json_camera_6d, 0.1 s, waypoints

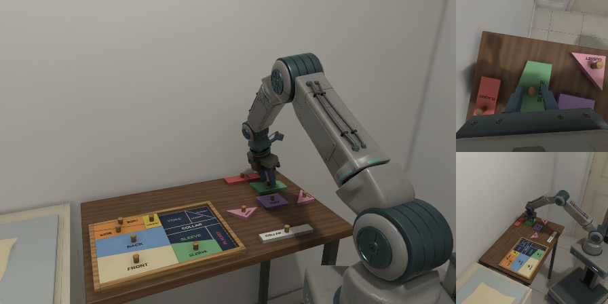R 144 104 1186, 25 80 54, 62 29 -73, 36. Base. Camera 554, 2 -93 -36
{"arm": {"position": [0.144, 0.104, 1.186], "rotation": [0.740, -0.521, 0.426, 0.623, 0.293, -0.725], "gripper": 0.036}, "base": [0.000, 0.000, 0.000]}

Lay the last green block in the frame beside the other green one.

{"arm": {"position": [0.145, 0.104, 1.186], "rotation": [0.737, -0.524, 0.427, 0.627, 0.295, -0.721], "gripper": 0.000}, "base": [0.000, 0.000, 0.000]}
